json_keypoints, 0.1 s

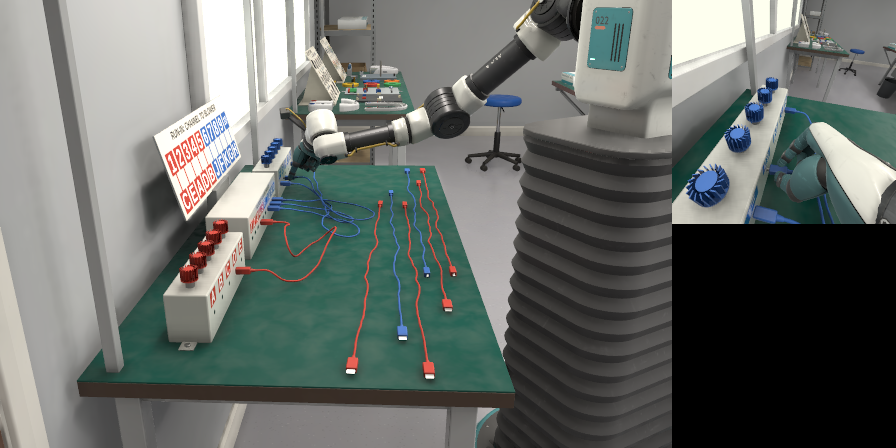R 421 -711 50, 40 -31 -86, -60 -80 1, 0, tips 13 37 123, 16 57 126, 6 45 63, -10 43 56, -22 42 51. Base. Camera 1033 803 507, -42 -84 -35, -89 45 -1
{"arm": {"points": [373.1, -673.4, 153.6, 427.4, -703.0, 50.2, 415.4, -719.0, 50.4], "thumb": [12.6, 37.0, 123.2], "index": [15.8, 56.9, 126.3], "middle": [6.3, 45.0, 62.9], "ring": [-10.3, 43.1, 56.1], "little": [-21.9, 41.8, 51.1]}, "base": [0.0, 0.0, 0.000]}

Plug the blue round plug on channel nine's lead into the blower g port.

{"arm": {"points": [377.3, -675.4, 153.7, 432.9, -704.6, 50.9, 421.1, -720.7, 51.1], "thumb": [21.6, 63.0, 112.2], "index": [22.0, 25.8, 110.9], "ring": [-10.7, 42.7, 55.6], "little": [-21.3, 41.2, 51.7]}}
